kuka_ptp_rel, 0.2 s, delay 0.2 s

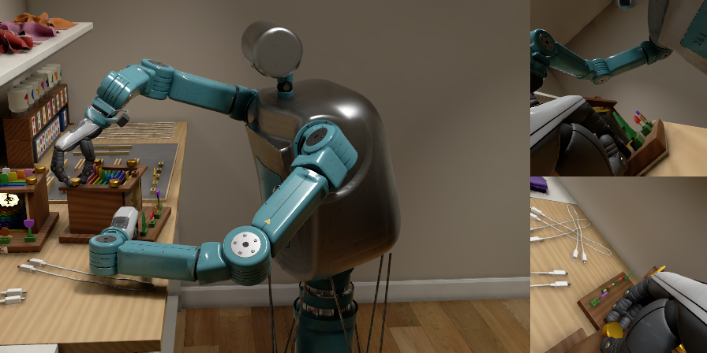R joints 123 10 -94 79 74 -80 72, 626 2 152, -1 0 -100, 100 0 -1, 16, tips 15 32 124, 24 63 124, 6 64 124. L joints 66 30 -51 69 141 -81 -87, 511 66 29, -24 -73 -64, 20 60 -77, 0, tips 21 -44 81, 17 -50 125, 6 -44 75. Torso joints 178. Base. Camera 705 1598 638, -30 -91 -30, -95 31 1

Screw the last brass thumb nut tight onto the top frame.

R: PTP_REL {A1 -0.08, A2 -3.67, A3 -0.84, A4 -5.84, A5 1.13, A6 -4.04, A7 5.26}
R: GRIP(17.0)
R: SET_thumb({thumb_x -1.6, thumb_y -7.0, thumb_z 0.8})
R: SET_index({index_x 0.3, index_y 3.3, index_z -0.3})
R: SET_middle({middle_x 0.0, middle_y 3.7, middle_z 0.7})
L: PTP_REL {A1 0.04, A2 -0.05, A3 -0.05, A4 0.07, A5 -0.06, A6 0.11, A7 0.08}
